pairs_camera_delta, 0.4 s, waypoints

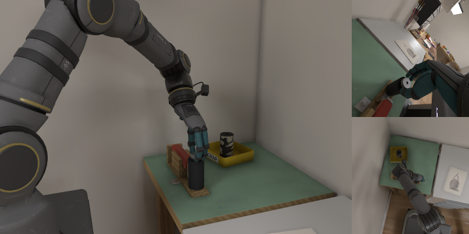R 46 83 750, 2 96 28, 32 26 -91, 29, tips 13 19 104, 20 60 105, 5 60 105. Base. Camera 388, -2 -96 -28

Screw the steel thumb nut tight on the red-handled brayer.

position x=-1 y=-1 z=+0 rotation rx=-1.2 ry=-55.5 rz=-16.1 grip=-1 thumb thumb_x=+0 thumb_y=-1 thumb_z=+0 index index_x=+0 index_y=+0 index_z=+0 middle middle_x=+0 middle_y=+0 middle_z=+0 | base forward=+1 left=+0 turn_left=+0.0
